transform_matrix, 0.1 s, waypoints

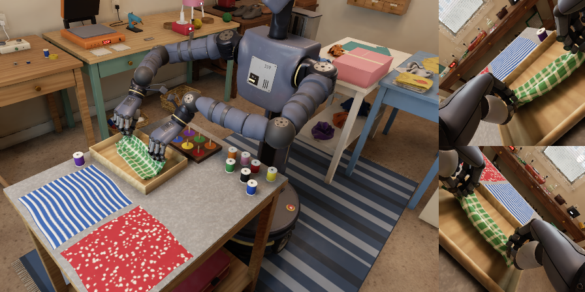R 600 -220 846, 13 4 -99, 93 34 14, 0, tips 17 47 120, 22 59 125, 4 55 123, -12 54 122, -27 56 109. L 599 -46 841, 14 -1 -99, -98 10 -14, 0, tips 17 -45 121, 21 -59 125, 4 -57 124, -12 -53 122, -28 -55 109. Base. Camera 1101 669 1525, -61 -53 -59, -69 72 7
right matrix: -0.343 0.930 0.131 0.600 0.939 0.340 0.044 -0.220 -0.004 0.139 -0.990 0.846; gripper: 0.000; thumb: 0.017 0.047 0.120; index: 0.022 0.059 0.125; middle: 0.004 0.055 0.123; ring: -0.012 0.054 0.122; little: -0.027 0.056 0.109
left matrix: -0.105 -0.984 0.142 0.599 -0.994 0.104 -0.014 -0.046 -0.001 -0.143 -0.990 0.841; gripper: 0.000; thumb: 0.017 -0.045 0.121; index: 0.021 -0.059 0.125; middle: 0.004 -0.057 0.124; ring: -0.012 -0.053 0.122; little: -0.028 -0.055 0.109
base: 0.000 0.000 0.000

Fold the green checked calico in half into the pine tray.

right matrix: -0.342 0.932 0.119 0.605 0.940 0.339 0.046 -0.220 0.002 0.127 -0.992 0.856; thumb: 0.018 0.056 0.116; index: 0.021 0.049 0.121; middle: 0.004 0.053 0.123; ring: -0.012 0.055 0.122
left matrix: -0.106 -0.986 0.132 0.604 -0.994 0.105 -0.013 -0.046 -0.001 -0.132 -0.991 0.852; thumb: 0.017 -0.057 0.116; index: 0.020 -0.046 0.120; middle: 0.005 -0.052 0.122
base: 0.000 0.000 0.001
